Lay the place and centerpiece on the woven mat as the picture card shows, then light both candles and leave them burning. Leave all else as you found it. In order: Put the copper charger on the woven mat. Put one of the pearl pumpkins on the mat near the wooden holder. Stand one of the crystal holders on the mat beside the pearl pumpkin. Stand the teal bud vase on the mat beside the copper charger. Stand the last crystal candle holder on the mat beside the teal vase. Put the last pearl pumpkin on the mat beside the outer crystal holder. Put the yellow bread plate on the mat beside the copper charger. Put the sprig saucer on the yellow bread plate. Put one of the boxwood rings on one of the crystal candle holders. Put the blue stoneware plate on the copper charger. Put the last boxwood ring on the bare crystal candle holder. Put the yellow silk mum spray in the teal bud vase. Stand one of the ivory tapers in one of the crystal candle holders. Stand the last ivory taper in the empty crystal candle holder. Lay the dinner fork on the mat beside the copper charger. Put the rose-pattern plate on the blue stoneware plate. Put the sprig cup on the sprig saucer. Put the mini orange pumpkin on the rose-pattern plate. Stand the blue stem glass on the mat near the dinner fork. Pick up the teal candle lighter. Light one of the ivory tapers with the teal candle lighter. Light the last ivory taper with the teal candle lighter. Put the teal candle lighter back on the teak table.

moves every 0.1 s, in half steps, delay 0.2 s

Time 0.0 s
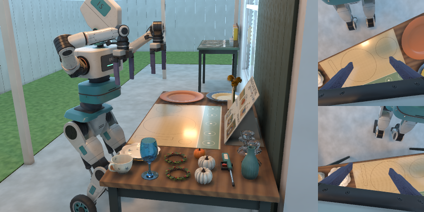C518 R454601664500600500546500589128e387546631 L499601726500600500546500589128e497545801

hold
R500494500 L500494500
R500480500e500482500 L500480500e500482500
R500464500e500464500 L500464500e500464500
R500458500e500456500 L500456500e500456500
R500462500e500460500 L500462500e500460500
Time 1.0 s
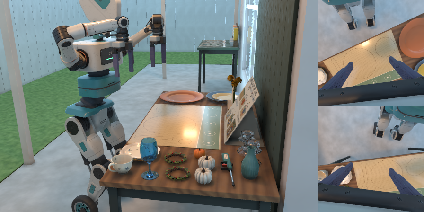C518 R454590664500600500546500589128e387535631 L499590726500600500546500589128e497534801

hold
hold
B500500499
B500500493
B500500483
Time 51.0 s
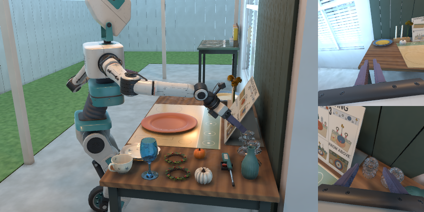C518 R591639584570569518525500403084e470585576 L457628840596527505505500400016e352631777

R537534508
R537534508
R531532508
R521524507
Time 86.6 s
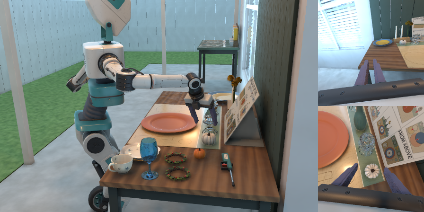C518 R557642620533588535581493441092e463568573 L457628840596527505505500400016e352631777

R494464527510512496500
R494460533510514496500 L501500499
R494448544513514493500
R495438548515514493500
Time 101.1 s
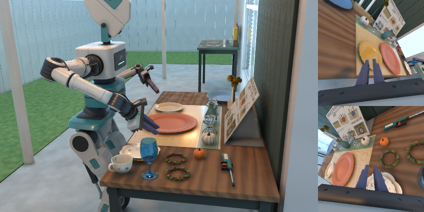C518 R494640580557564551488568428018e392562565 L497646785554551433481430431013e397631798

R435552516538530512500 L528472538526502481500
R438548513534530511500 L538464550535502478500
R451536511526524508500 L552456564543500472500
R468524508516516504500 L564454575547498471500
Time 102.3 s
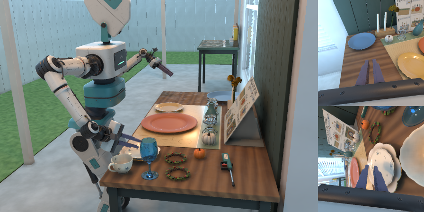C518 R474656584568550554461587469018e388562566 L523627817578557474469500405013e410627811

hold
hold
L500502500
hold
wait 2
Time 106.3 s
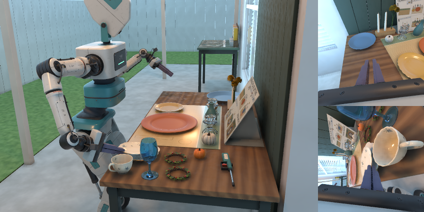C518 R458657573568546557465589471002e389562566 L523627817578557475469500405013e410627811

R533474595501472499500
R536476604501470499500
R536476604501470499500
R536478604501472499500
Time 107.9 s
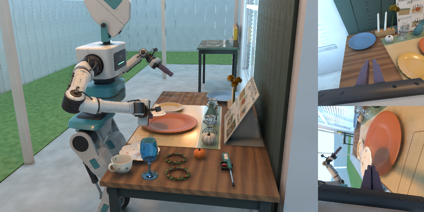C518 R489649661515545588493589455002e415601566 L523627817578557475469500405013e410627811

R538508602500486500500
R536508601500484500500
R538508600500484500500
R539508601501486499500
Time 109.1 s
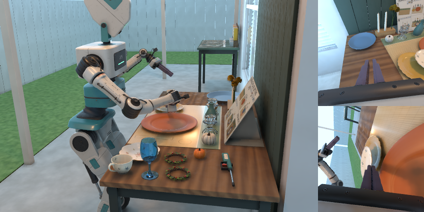C518 R512655726486545588507589455002e466621611 L523627817578557475469500405013e410627811

R517506546501500499500
R509502522
hold
hold
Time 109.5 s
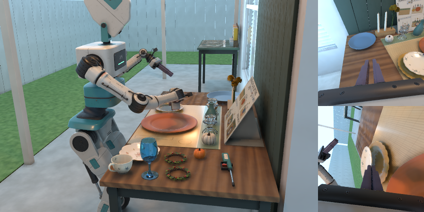C518 R517657740484545588508589455002e473620629 L523627817578557475469500405013e410627811

hold
R501510496
R503520491
R503526489
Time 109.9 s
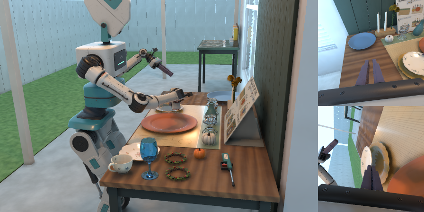C518 R517658739485545588508589455002e473620629 L523627817578557474469500405013e410627811

R503526489
R501522493
R500516497499500501510
R500508500
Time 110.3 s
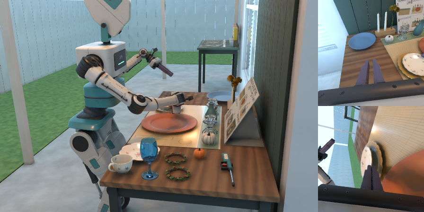C518 R518663737485545588508589456002e471622629 L523627817578557474469500405013e410627811

hold
hold
hold
hold
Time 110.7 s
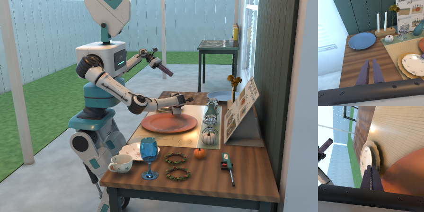C518 R518664737484546588508589455012e472622630 L523627817578557474469500405013e410627811

hold
hold
hold
R499500499493500499500
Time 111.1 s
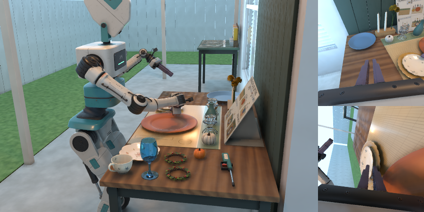C518 R518664737485546588508589455012e471622630 L523627817578557474469500405013e410627811

R500500497484500496500
R501498493476500496500
R504498487472500495500
R505494480476500496500
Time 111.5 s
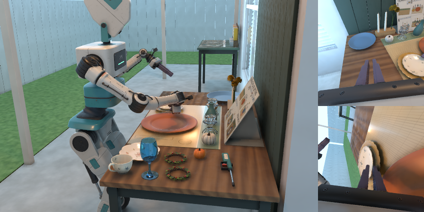C518 R518664737486555582509583446012e474618629 L523627817578557474469500405013e410627811

R505490474483500498500
R505484469
R505478463497502500500
R517474450497508503500
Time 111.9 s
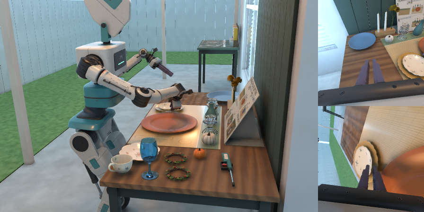C518 R519662731487566574511575435012e477611625 L523627817578557474469500405013e410627811

R530474434493516504500
R541474420487524507500
R547474407483530509500
R549476400482532510500
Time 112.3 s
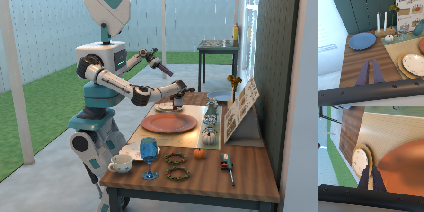C518 R525656717494570571501572430012e477606615 L523627817578557474469500405013e410627811

R547478398483532509500
R540482397483532509500
R533486393483532509500
R526492389483532509500
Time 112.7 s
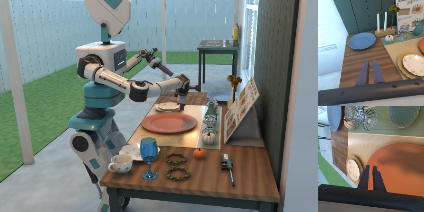C518 R534652698504577563481563425012e476599606 L523627817578557474469500405013e410627811

R519498388483530509540
R511504387483530509540
R504508385485530507540
R502512385485528507540
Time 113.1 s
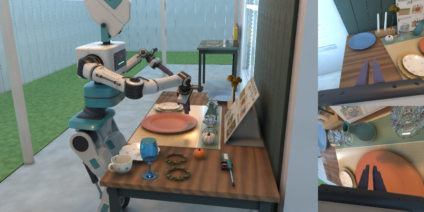C518 R540650670514586549456550425023e470591593 L523627817578557474469500405013e410627811

R502512385485528507540
R500512387485528507540
R499512385485528507540
R497512384485530507540
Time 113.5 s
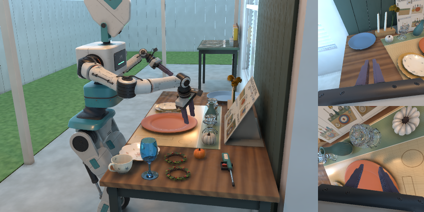C518 R540653645518592536438539432065e463588584 L523627817578557474469500405013e410627811

R499510385485530507540
R499510385485528507536
R497512384485528507500
R496512386485530507500
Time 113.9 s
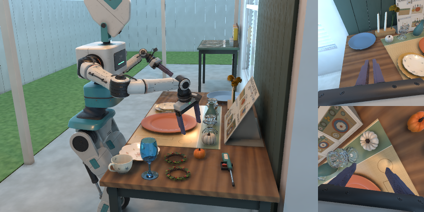C518 R540655620520596521422528444124e457586579 L523627817578557474469500405013e410627811

R497510384485530507500
R496508386485530507500e494488494
R493508386485530507500e496486496
R485508389485530507500
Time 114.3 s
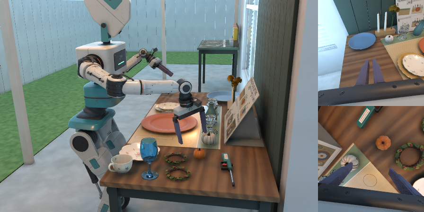C518 R539658594517598506410518460128e454584577 L523627817578557474469500405013e410627811

R478506390483532509500
R469504396483534509500
R462504403485534507500
R455502408482532507500
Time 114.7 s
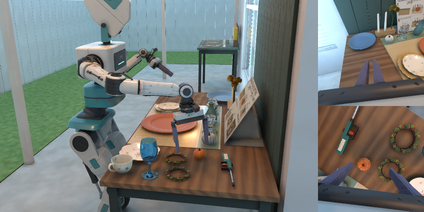C518 R536659573511599493403510479128e454583576 L523627817578557474469500405013e410627811

R451500412482532507500
R450498422485532507500
R450498428487530507500
R461498446489522506500
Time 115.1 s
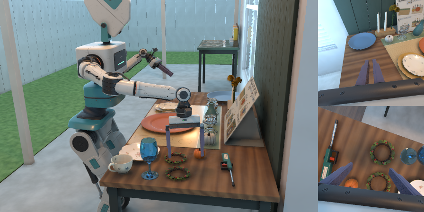C518 R525659551501598478400502506128e450582573 L523627817578557474469500405013e410627811

R475498465492514503500
R488498483496508502500
hold
hold
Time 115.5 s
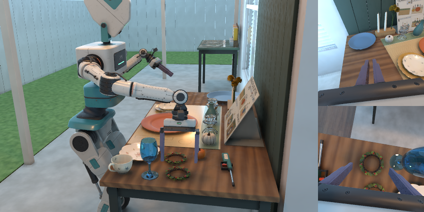C518 R519659542495596473402501519128e448582572 L523627817578557474469500405013e410627811

hold
R498516496
R496534490
R495544487
R495544487
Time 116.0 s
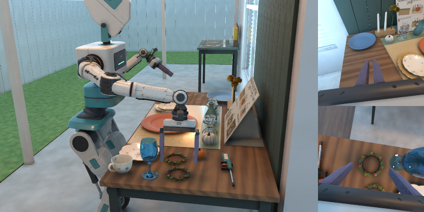C518 R518660542495596473402500519128e449582573 L523627817578557474469500405013e410627811

R498534490
R500522494500500500473
R500512497
R500506497
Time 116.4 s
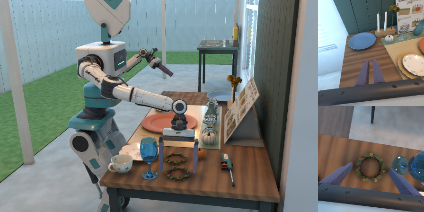C518 R518669539495596473402500519128e450587574 L523627817578557474469500405013e410627811

hold
R500502500
hold
R500502500500500500494
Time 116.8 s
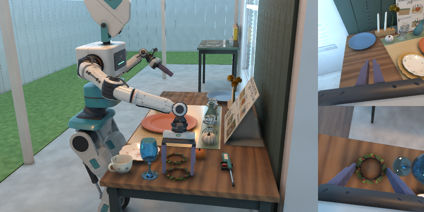C518 R518670539495596473402500519105e450587574 L523627817578557474469500405013e410627811

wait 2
R501480501
R506460506500498500500
R522452524500490500500
R539456546500482500500
R550462570500476500500
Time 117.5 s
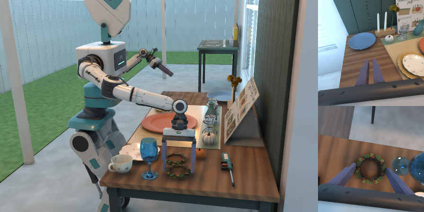C518 R519665540495596473401500517105e450584574 L523627817578557474469500405013e410627811

R551468585500472500500e526480514
R550474595500472500500
R549476596500472500500
R548478598500472500500
